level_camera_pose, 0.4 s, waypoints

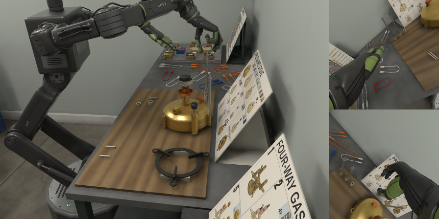R 158 323 1130, 3 100 -5, 100 -3 7, 38, tips 15 20 124, 24 73 125, 6 73 125, -10 40 66, -21 39 59. L -65 416 1437, -4 100 1, -98 -4 19, 30, tips 55 -104 74, 27 -144 97, 5 -153 102, -18 -145 97, -40 -123 85. Base. Camera 601, -3 46 89, 100 5 0
R540581532503600495600497507038t500500500i500500500m500500500r500500500l500500500 L484604609496600501402496519030t500500500i500500500m500500500r500500500l500500500 B500500500

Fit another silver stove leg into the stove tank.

R543586571500600500599500515038i500501500l501499500 L484604610496600501402496519029i500501500m500501501
